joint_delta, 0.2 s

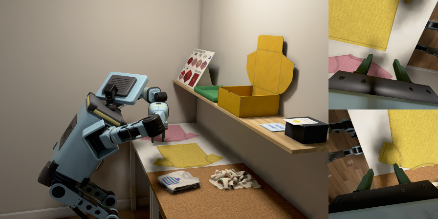R joints 152 40 -96 119 -66 91 -13, 420 -149 954, 0 0 -100, 100 0 0, 57. L joints 148 28 -96 98 112 -93 -21, 497 102 963, 0 0 -100, -100 1 0, 58. Torso joints 290. Base. Camera -6 -1941 1636, 24 94 -25, 97 -25 1

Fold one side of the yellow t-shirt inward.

R474502487524467476517495 L474510491532473525517494
